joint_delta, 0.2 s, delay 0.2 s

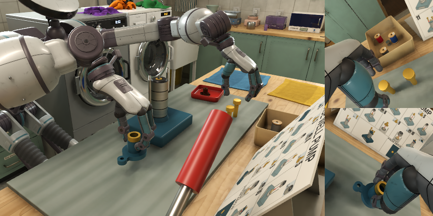R joints 136 72 -81 117 -111 85 -121, 716 -374 1006, 1 0 -100, 97 -24 1, 26, tips 22 36 153, 34 81 154, 9 83 154. L joints 136 28 -86 81 70 -74 47, 930 32 1009, 0 0 -100, -99 15 0, 59, tips 22 -19 153, 33 -97 155, 9 -98 154. Torso joints 271. Camera 988 -890 1374, -32 84 -44, 93 36 1

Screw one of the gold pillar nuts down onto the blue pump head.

R501500501501501501500486t501524492i499490497m500488495 L485506498512486509509475t500487500i500512500m500512500
